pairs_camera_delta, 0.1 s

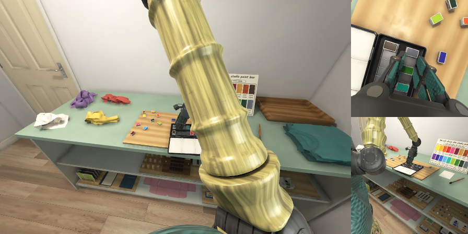R 26 46 831, -34 74 58, 6 -59 80, 29. Base. Head -40 36. Camera 573, 0 -81 -59

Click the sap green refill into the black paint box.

position x=+0 y=+7 z=+5 rotation rx=-0.2 ry=-0.2 rz=+0.0 grip=-11 | base forward=+0 left=+0 turn_left=+0.0
